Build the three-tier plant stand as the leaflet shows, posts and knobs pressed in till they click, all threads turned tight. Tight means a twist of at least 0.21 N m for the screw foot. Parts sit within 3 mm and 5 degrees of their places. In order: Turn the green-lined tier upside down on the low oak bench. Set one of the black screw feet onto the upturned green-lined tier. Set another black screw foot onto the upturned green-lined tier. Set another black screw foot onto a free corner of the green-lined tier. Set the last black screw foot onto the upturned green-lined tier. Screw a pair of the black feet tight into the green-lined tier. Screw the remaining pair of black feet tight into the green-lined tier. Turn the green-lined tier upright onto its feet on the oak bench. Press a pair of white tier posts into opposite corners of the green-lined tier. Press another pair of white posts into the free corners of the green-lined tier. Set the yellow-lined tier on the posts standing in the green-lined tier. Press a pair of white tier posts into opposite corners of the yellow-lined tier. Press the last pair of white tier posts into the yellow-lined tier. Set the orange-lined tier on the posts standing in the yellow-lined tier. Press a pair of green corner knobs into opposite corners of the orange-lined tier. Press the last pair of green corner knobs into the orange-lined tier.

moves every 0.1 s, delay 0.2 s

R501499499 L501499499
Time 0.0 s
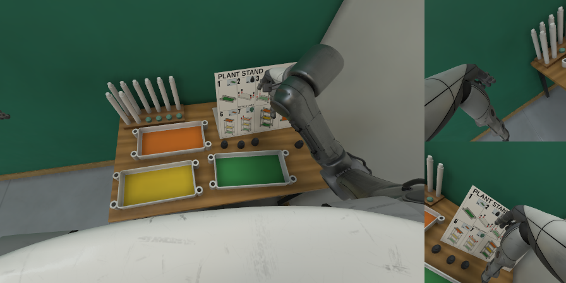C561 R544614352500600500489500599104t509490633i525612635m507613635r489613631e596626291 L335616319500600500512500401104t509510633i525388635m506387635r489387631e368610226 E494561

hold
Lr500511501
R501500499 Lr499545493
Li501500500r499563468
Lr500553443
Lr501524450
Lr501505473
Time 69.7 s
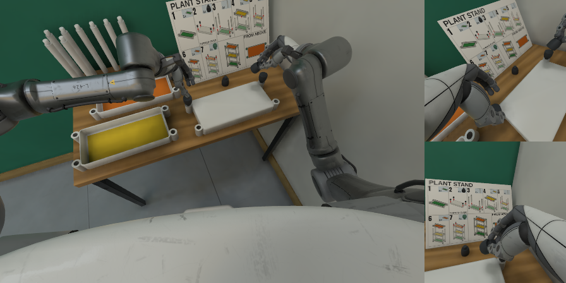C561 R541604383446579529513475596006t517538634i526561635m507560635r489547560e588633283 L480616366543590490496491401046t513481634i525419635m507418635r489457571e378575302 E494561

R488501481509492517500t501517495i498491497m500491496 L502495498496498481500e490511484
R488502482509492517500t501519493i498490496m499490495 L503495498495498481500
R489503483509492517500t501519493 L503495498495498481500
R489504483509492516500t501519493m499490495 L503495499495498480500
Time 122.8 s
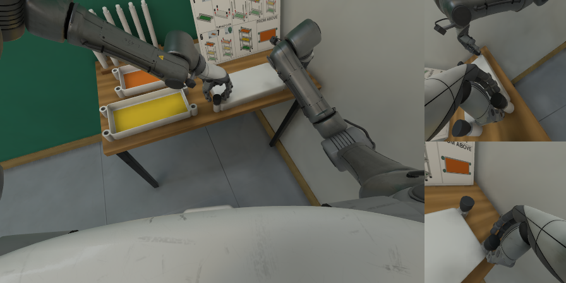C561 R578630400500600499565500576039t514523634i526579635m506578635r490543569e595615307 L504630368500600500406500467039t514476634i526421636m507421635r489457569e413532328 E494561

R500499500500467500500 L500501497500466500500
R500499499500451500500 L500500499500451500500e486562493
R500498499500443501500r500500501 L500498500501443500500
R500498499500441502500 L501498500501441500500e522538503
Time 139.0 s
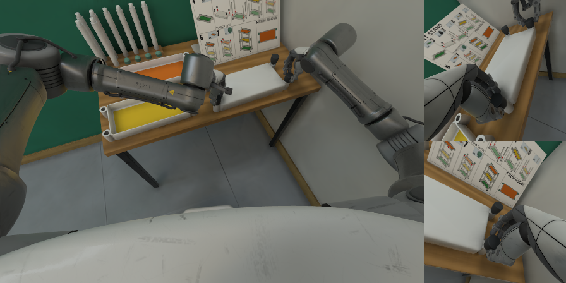C561 R578631400500600499485501599032t514526634i526574635m506574635r490544567e622600299 L503631368501600500467500406032t515473634i526425636m507426635r490457568e408563325 E494561

Rt500498500i500503500 Li500498500m500498501r500500503
R499499499500499500500r500500502 L499499499500499500500t500501500
R499499499501492500500r500500501 L499499499500494500500m500501500
R500498500501484500500t500503500i500497500m500498500r500500501 L499499500500488500500t500497500i500503500m500502500r500500501e510502503
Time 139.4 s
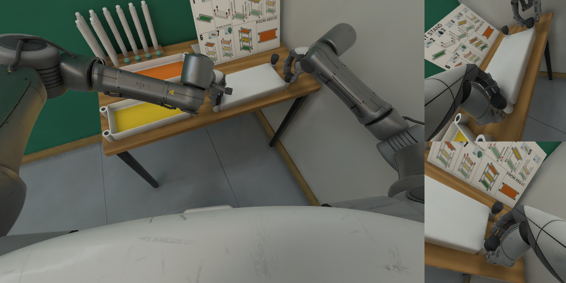C561 R578631400500600499485501599039t514523634i526578636m506578636r490544570e622600299 L503631368501600500467500406040t514477634i526421636m507421635r490457570e408563325 E494561

R501498499500477500500t501506500i500495500m500495500 L500499500500482500500t501495500i500506500m500505500
R500498499500475500500m500495500 L500499499500480500500i500506500m500505500
R499498499500479500500t501505500i500495500m500495500 L500499498500483501500t501496500i500506500m500506500
R499498500500486500500t500499500i500495500m500495500 L499499499501489501500t501496500i500507500m500506500
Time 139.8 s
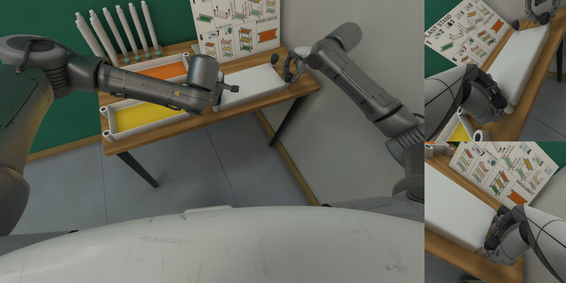C561 R578631400501600499457501590031t515527634i526574635m506574636r489544571e626595299 L503631368501600500489500401032t515473634i526426636m507425636r490457571e412565326 E494561

R500498500500493500500i500495500m500499500 L499499500501494500500t500501500i500501500m500506500
R500498499500497500500t501508498i499497499m500497498 L499499499500497500500t501489498i499506498m500504498r500500499
Rt502522495i498493498m500493497r500500497 Lt502477493i498511496m500508495r500500497
R499499499500501500500t503525493i498491497m500490496 L500499499500501500500t504467489i497516495m499512494
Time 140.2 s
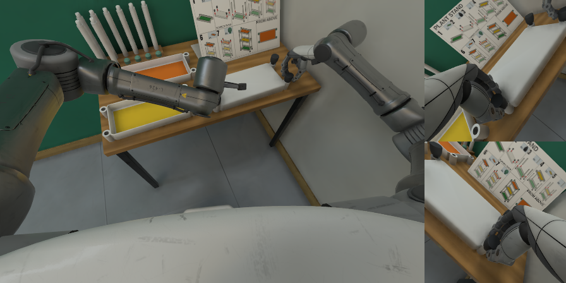C561 R578631401501600500445501584029t515526634i526571636m506571635r489544571e626592300 L503631368501600500500500400028t515474634i526429636m507430636r490457571e415567327 E494561

R499498499500504500500t502523493r500500497 L500499499500504500500t503469489r500500497
R499498499500508500500t502522493i498488497m500489496r500500497 L499498499500507500500t503469489i497517495m499514495r500500497
R499498499500516500500t502525492i498487496m500487495r500500497 L499498499500514500500t503469489r500500497e490492499
R499499499500524500500t503528491i498486496m499486495r500500497 L499499500500521500500t503470489i498518494r500500497
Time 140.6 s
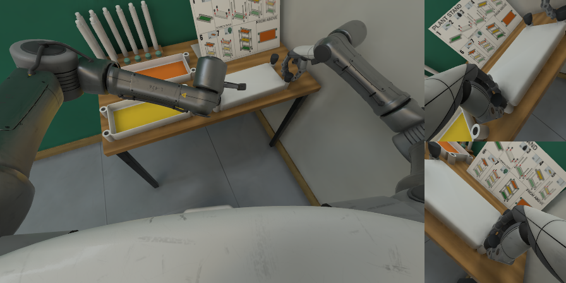C561 R578631400501600499450501586026t515529634i526572635m507571635r490544567e626593300 L503631368500600500496500400025t515471634i526429636m506430635r490457567e414566326 E494561

R499499499501529500500t503531489i498484495m499485494r500500497 L499499500500526500500t503470489r500500497
R498499499501529500500t503531488r500501497 L499499499500526499500t503470489r500499497
R498499499500527499500t503532488i497485495r500501497 L500499498500524499500t503470489r500499497e486488497
R498500499500523499500t503532488 L500500498500522499500t502470489
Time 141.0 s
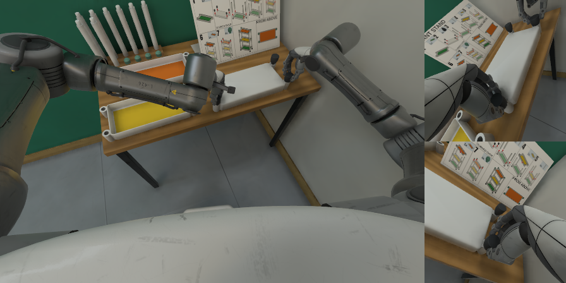C561 R579631400500600499483501599025t515529634i527571635m506570635r490544563e623599299 L503631369500600500464500407025t515471634i526429636m505430635r490456563e408562325 E494561

R499500499500521500500t503531488r500501498 L500501499500521500500t502470489r499499498
R499501499501520500500t503531488 L500501499500519500500t502470489
R499501500500514500500t503531488r499501499 L500501499499512499500t502470489r500498499
Rt503531488m500488495r499501499 L500501499499506499500t502470489
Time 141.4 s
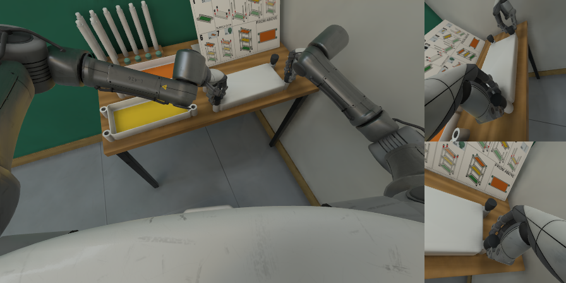C561 R579632400500600500512500599025t515529634i527571635m506569635r489546561e618604300 L503632369500600500440500420025t515471634i526429636m504431635r489455561e405558325 E494561

Rt503531489 Lt502470489m502512495r500499500
Rt503531489i496484495 Lt502470489
Rt503531489 L501501498500502500500t502470489
Rt503531489 L501501498500507500500t501470489
Rt503531489 L501501498500512500500t501470489
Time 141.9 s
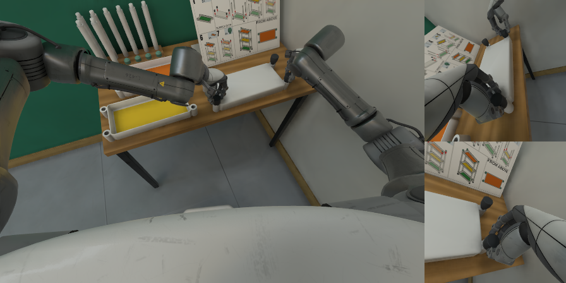C561 R579632401500600499516501599024t515530634i527571635m507569634r489546560e617604301 L503632369501600500436500423025t515471634i526429636m505431635r489454560e404557325 E494561

Rt503531489 L501501498499515500500t501470489m501511495
Rt503531489 L501501498499515500500t501470489
Rt504531489 L501501498499511500500t501470489
Rt504531489 Lt501469489
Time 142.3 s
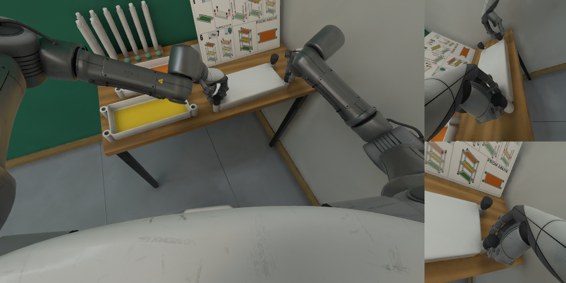C561 R579632401500600499517501599024t515530634i527571635m507569634r488546560e617604301 L503632369500600500426500433025t515471634i526429636m506432635r489454560e404553325 E494561

Rt504531489m499489496 Lt501469489m500509496
Rt504531489 Lt501469489
Rt504531489 L501500498500502500500t501469489
Rt504531489 L501500498500507500500t501469489i497519494
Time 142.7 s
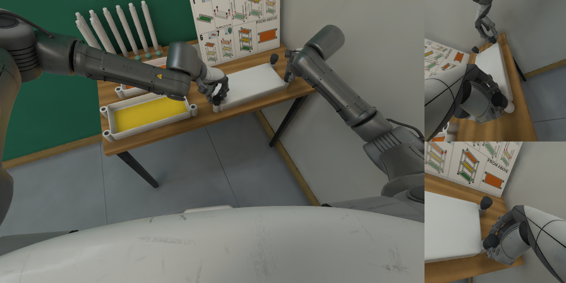C561 R579632401500600499516501599024t515530634i527572635m507569635r488546560e617604301 L503632369500600499422500438024t515471634i526429636m506433634r489454560e404551325 E494561

Rt504531489 L501501497500512500500t501469489e508481504
Rt504531489e494505502 L501501497499515500500t501469489m501508497
Rt504531489 L500500498499515500500t500469489
Rt504531489 L500500498500510500500t500469489m501506498
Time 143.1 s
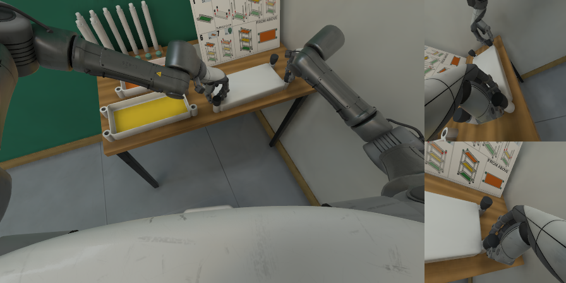C561 R579632401500600499516501599024t515530634i527572635m506569635r488546560e616605301 L503632369500600500414500448023t515471634i525428636m506434634r489454560e406546326 E494561

Rt504531489 L500500498500505500500t500470489
Rt504531489 Lt500470489m500504498
Rt504531489 Lt500470489
Rt503524492i497487496m500492497 Lt500477492i499515495m500503498
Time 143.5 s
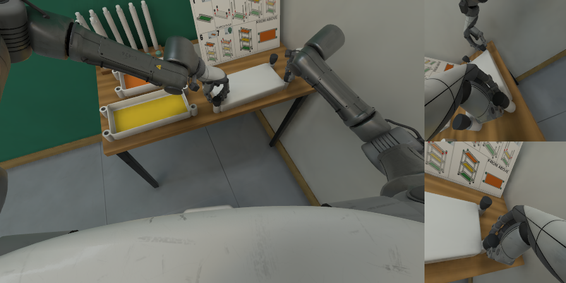C561 R579631401500600499516501599024t515530634i527572635m506568635r489546560e616605301 L503631369501600500410501456022t515470634i525428636m506435634r489454560e408541327 E494561

R498501499500502500500t501508498i499496499m500497499 Lt500492498i500505499m500501500
R498501499500503500500t500499500i500501500m500501500 L500500498500502501500t500501500i499500500m500499500
L500500498500501501500i499499500
R498500499500501499500i500501500m500501500 Lm500498500
Rt500500499m500501500 L500500499500499500500t500500499i500499500
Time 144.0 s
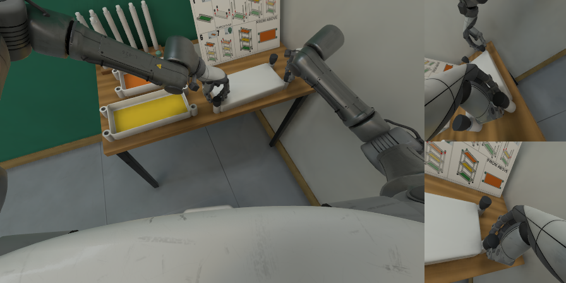C561 R579632401500600499518501598028t515527634i528573636m507570635r488546560e616605301 L503631369500600499410500457026t515472634i525427636m506435634r489454560e408540327 E494561

R499499499500499500500t500498500i500503500m500503500 Lt500502500i500497500m500496500
Rt499494500i499507500m500508500r500499503 Lt499506500i500494500m500490501r500501503
R500499499500500500500i499506500m500509500r500499505 L499499499t499507500i501495500m500489501r500501506
Rt499497500i499502500m500505500r500499507 Lt499504500r500501506
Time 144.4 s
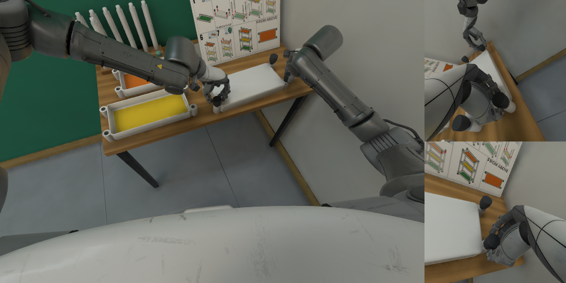C561 R578632400500600499517501599034t514525634i527577636m507574635r489546560e616605301 L503632368500600499410500456032t514475634i525423636m506430634r489454561e408541327 E494561

Ri499499500r501499506 Lt500500501i501500499r500501506
Rt500501500r501499505 L499499498500499500500t500498500r500501505
Rr500499504 L500498495500492500500r500501504
R499498499500499500500r500499503 L500498492500483500500r500501502
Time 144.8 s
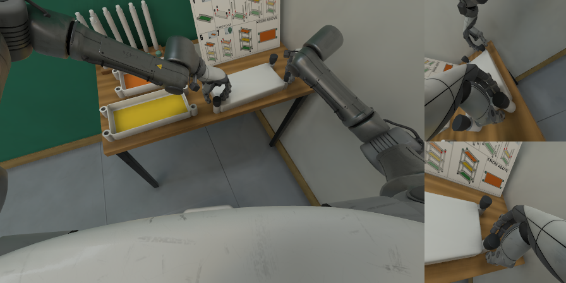C561 R579632400500600499518501598041t514522634i526579636m507579635r489545568e616605301 L503632368500600499410500456040t514478634i526421635m506422635r489456569e408541327 E494561

R497497500500494500500 L500498493500471500500m501499500
R497496501500488500500t500501500i500498500 L499498497500461500500t500499500m501501500
R498497500500482500500t501504500i500494500m500496500 L500499500500461499500t501496500i500504500m500504500
R499498500500480500500 L500499500501467500500e511523501
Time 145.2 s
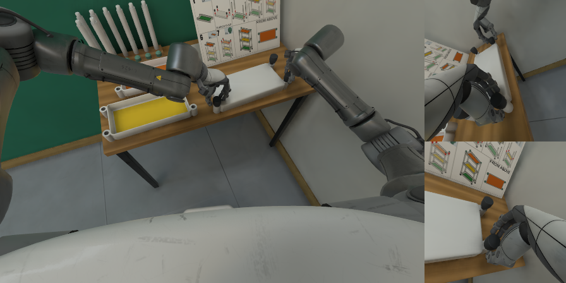C561 R578631401500600499512501599040t514523634i526578636m507579635r489544571e616605301 L503631366500600499427499432040t514477634i526421635m507422635r489456571e404550325 E494561

R499498499501483500500t501504501i500494500m500496501 L500499499501477500500t501496500m500504500
R500498499501489500500t501504501i500494500m500496501 L500499499501486500500t500497500i500504500m500504500
R500499499500494501500t500499500i500494500m500496500 L499500499500493500500t500497500m500504500
R500499499500497501500i500499499m500494499 L499500499500497501500t500502500i500504500m500504500
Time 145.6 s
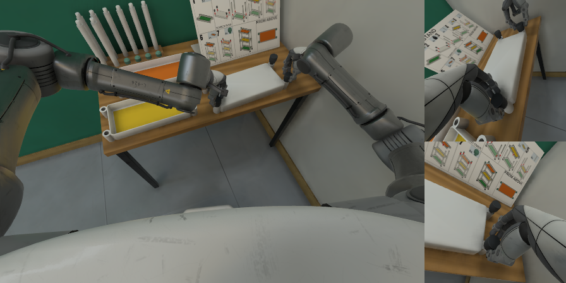C561 R577631401501600500488500599031t515526635i526572636m507575635r489544571e620601300 L503631367501600499461500408031t515473634i526425635m507426635r489456571e406561325 E494561

R499499499500499500500m500494499 Lt500496499i499501499m500502499
R499499499500501500500m500495500 L500500499500501500500t501483496i498506498m500506497r500500498
Rt501509498i499495499m500499499 L500499499500504500500t503472491i498511497m499511495r500500497
Rt502521495i498490498m500494497r500500497 L499499499500507500500t503470490i498513497m499513495r500500497
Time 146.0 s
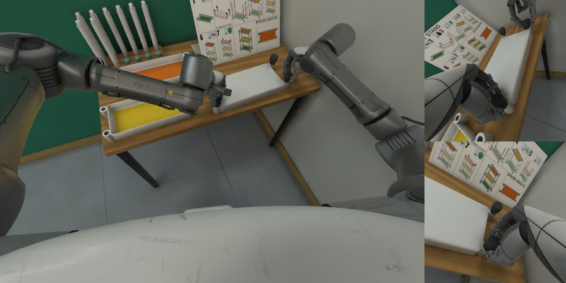C561 R578631401500600499484501599030t514524634i526571635m507569635r489544571e621600299 L503631367501600499464500407028t515472634i525428634m507429635r489456571e407562325 E494561

Rt503532490i498485496m500489494 L500500499500512500500t503471489i498514496r500500497
R499500499t503529491m500488495r500500497 L500500499500517500500t502471490m500513495r500500497
R499501499t502522494i498489497m500491496r500500497 L499501499500520500500t502472490i499515496r500500497e492487499
Rt502525493i498487496m499489496r500500497 L499501500500519499500t502472490r500499497
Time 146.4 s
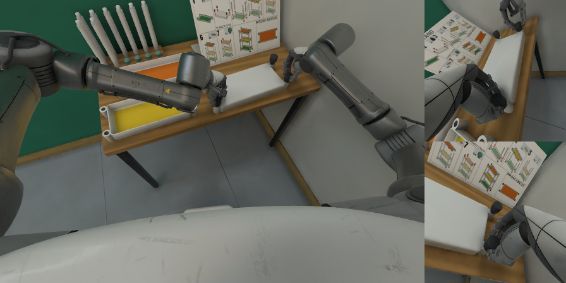C561 R578631401500600499485500599026t515527634i526569635m507569635r489544568e621600299 L503631367500600499451499413025t515470633i524427635m505430634r489456566e405560324 E494561

Rt502528491i497486495m499488495r500500497 L500501499500513499500t502472490r500499497
Rt503531490i497484495m499487495r500501497 Lt502472490m501511496r500499497
R499501499t503531490r500501497 Lt502472490m501510496r500499497
Rt503531490r500501497 Lt501472490
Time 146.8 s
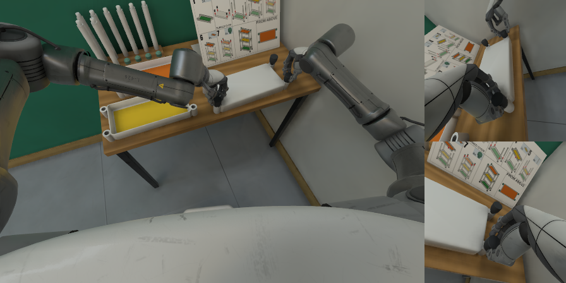C561 R578631401500600500485500599026t515527634i525569635m506569635r489544564e621601299 L503631367501600500436500423024t515470633i525427635m506432634r489455563e403557324 E494561

Rt502524493i499488496m500490496 Lt501478493i499512497m500507497
Rt500508498i500496499m500497499r500500501 L501501498500502500500t500493498i500504499m500503499r500500501
R499501499500501500500t500499500i500501500m500501500 Lt500501500i500499500m500499500
hold
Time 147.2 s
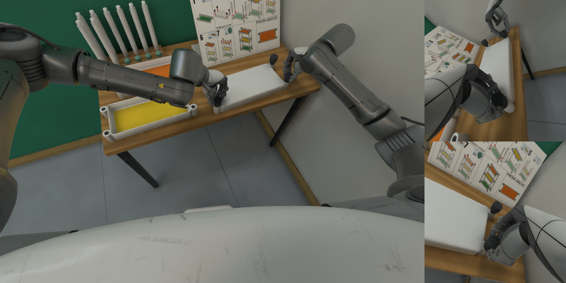C561 R578631401500600500485500599026t515527634i526569635m506569635r489545562e621600299 L503631367501600500436501423025t515470633i525427635m506432634r489455561e403557324 E494561

R499501499500500499500i499501500m500501500 Li500499500m500498500
Rt500500499i500501500m500501500 L500500499499500500500t500500499i500499500m500498500
R499497499500499500500t500498500i500503500m500503500 L500498499t500502500i500497500m500497500
R499489499t499495500i500508500m500508500r500499503 L500489499t499505500i500495500m500492501r500501503
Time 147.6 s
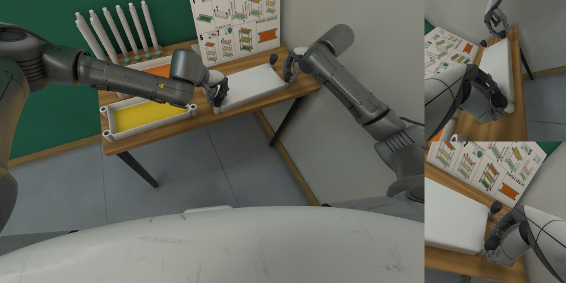C561 R578632401501600500485501599030t514525634i525571635m506571635r489545563e621601299 L503632367501600499435500424029t515473633i525425635m506430634r489455562e404557324 E494561

R499479500500499500500t499496500i500507500r500499505 L499478500500499500500t499505501m501493501r500501506
R496476504500494500500t500499500r500499506 L499473504497495500500t499503500i500498500r500502507
R492479509500489500500t500502500m501501500 L501474509493491499500t500501500i500501500r500501506
R489486514500485500500r500500503e497491511 L502476515490487498500e511476506
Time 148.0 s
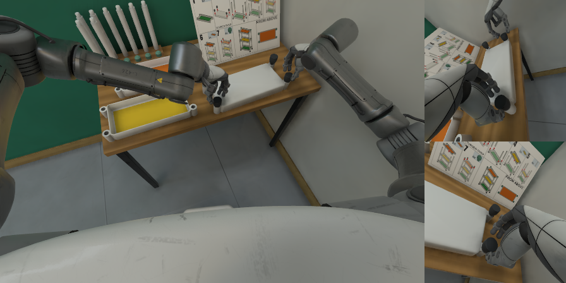C561 R577626402500600499481501598042t514521634i526578635m506578635r489543568e622598301 L503625367501600497438499422040t514478634i525420635m506422635r489456567e403552325 E494561

R488489517500482500500e494484520 L502478517489485497500e513479505
R488491518500481500500 L501479517489484497500m500499500r500500501
R488492518500481500500 L501481516489483498500
R489495517500481501500 L500483515490483498500
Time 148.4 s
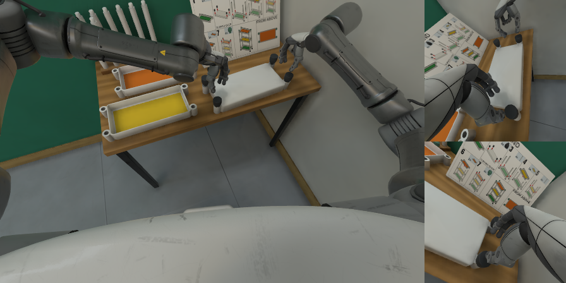C561 R573621408501600499459501591040t514523634i526579635m507578635r489543571e620591309 L504616373507598483454488412040t514478634i525422635m507422635r489457571e407543327 E494561

R490496518501481501500 L500484514491483499500
R492498518501481500500 L499487513493482500500
R493500518501481500500 L498490511494481500500
R494501519500481500500 L496494509496480501500
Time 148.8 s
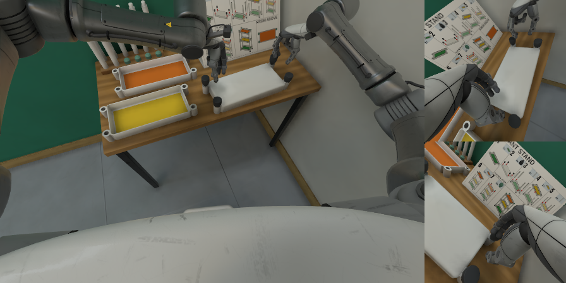C561 R569620416500600499436501576040t514523634i526579635m507578635r489543571e615586317 L505610379514595473477476406040t514478634i525422635m507421635r489457571e412539328 E494561

R494502518500482500500 L495496508497480502500e512493503
R495502516501483500500 L496498507498480503500e513494503
R497502514501485500500 L496500506499481504500
R497501510501489500500 L495502504500481504500
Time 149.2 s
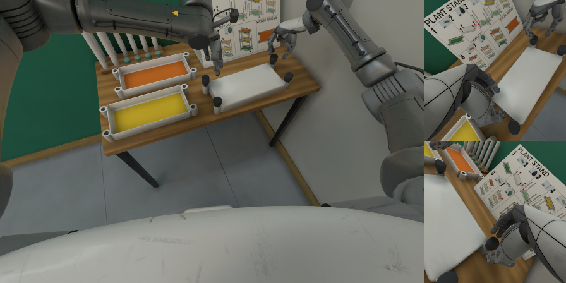C561 R567622423500600500418500557040t514523634i526579635m507578635r489543571e605580326 L504608383521594472504471404040t514478634i525422635m507421635r489457571e416537329 E494561

R497500507500492500500 L494503504500481504500
L494505503501480505500
R499498500 L494505503501480506500
L494506502501481506500
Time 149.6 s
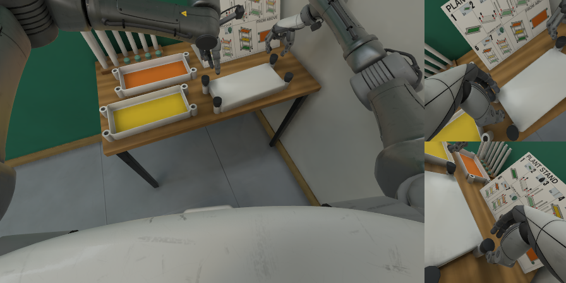C562 R566622427500600499412500547040t514523634i526579635m507578635r489543571e598576331 L502610385522595478532472410040t514478634i525422635m507421635r489457571e421536330 E494561

L494506502501481505500e517502503
L494506502501481505500e519501503
L494505503501480505500e521501503
L494506502501481506500
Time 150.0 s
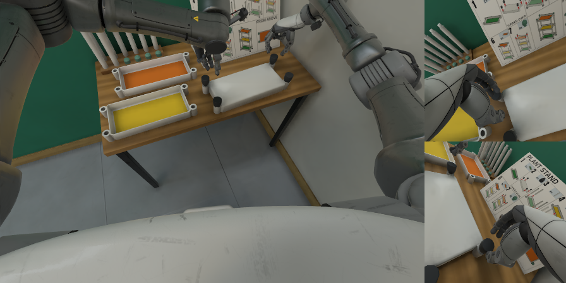C562 R566622427500600500412500547040t514523634i526579635m507578635r489543571e598576331 L499613387520597485558476422040t514478634i525422635m507421635r489457571e427537331 E494561

L494506502501481506500
L495506502501481505500
L494506503501480505500
L494506503501480506500
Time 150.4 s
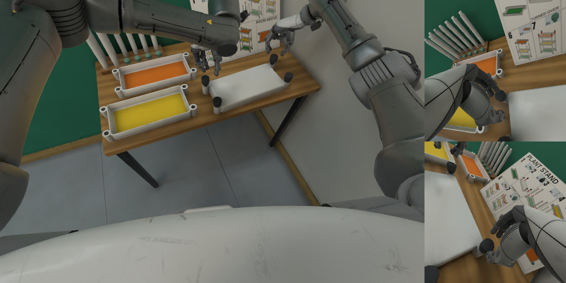C562 R566623427500600500412500547040t514523634i526579635m507578635r489543571e598576331 L497616388516598491579482441040t514478634i525422635m507421635r489457571e435538332 E494561

L494506503501481506500
L495506503502481506500
L494506502501481505500
L494506502501481505500
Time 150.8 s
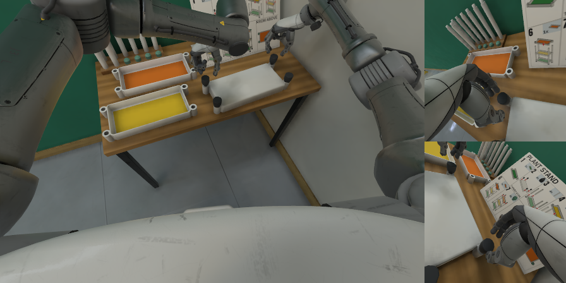C562 R566623427500600500412500547040t514523634i526579635m507578635r489543571e598576331 L495619390510599496593489465040t514478634i525422635m507421635r489457571e443542333 E494561

L494505503501481505500
L495505503501482505500e530510497
L496504502501484505500e527510495
L497503501501488504500
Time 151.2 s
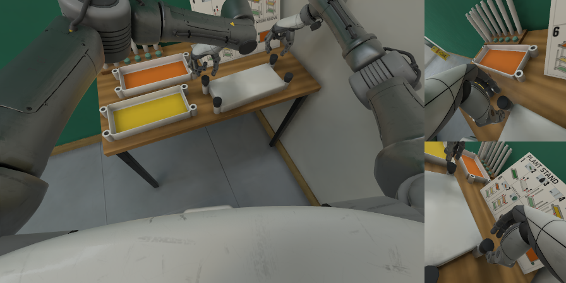C562 R566623427500600500412500547040t514523634i526579635m507578635r489543571e598576331 L492621392504600498599496491040t514478634i525422635m507421635r489457571e452546332 E494561

L497502500501492502500
L497500499501496501500
L498499499
hold
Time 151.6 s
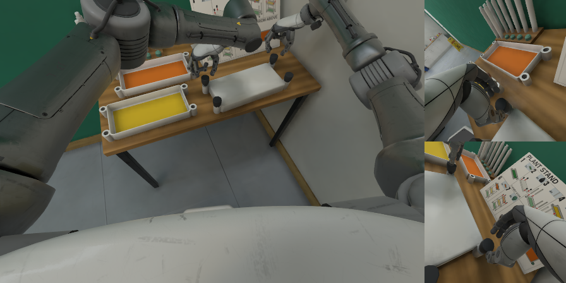C562 R566622427500600500412500547040t514523634i526579635m507578635r489543571e598576331 L491622393501600500600499504040t514478634i525422635m507421635r489457571e457548331 E494561

hold
R499505498 L500506498
R499512497t500501500i500498500m500499500 L500512497t500499500i500501500m500501500
R499515497t501505500i500495500m500495500 L500515497t501496500i500504500m500505500
